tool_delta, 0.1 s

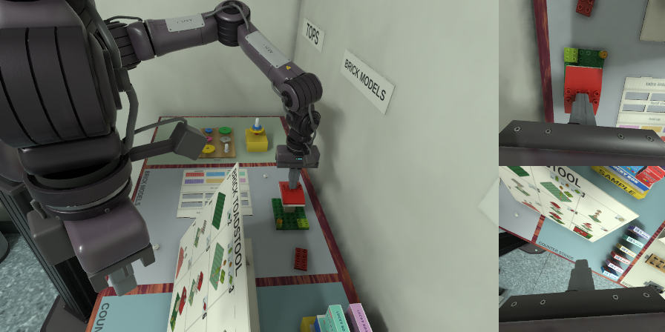R -120 280 173, 0 100 0, 62 0 -78, 0. L 148 536 647, 1 100 0, -100 0 -5, 0. Base. Camera 642, 2 59 80, 100 -4 0

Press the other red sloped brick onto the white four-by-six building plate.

R501502501500500500501 L500501509499500500500 B500500500
